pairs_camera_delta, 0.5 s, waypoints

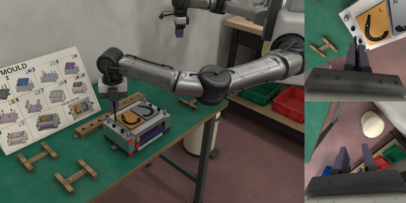R 148 -371 1559, 0 83 56, -3 -56 83, 31. L -133 17 999, -1 83 55, 100 -5 9, 6. Base. Camera 754, 1 -83 -56

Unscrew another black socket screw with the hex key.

R: position x=+0 y=+0 z=+0 | L: position x=-8 y=-2 z=+7 rotation rx=-0.3 ry=+51.7 rz=+34.8 grip=-6 | base forward=+0 left=+0 turn_left=+0.0
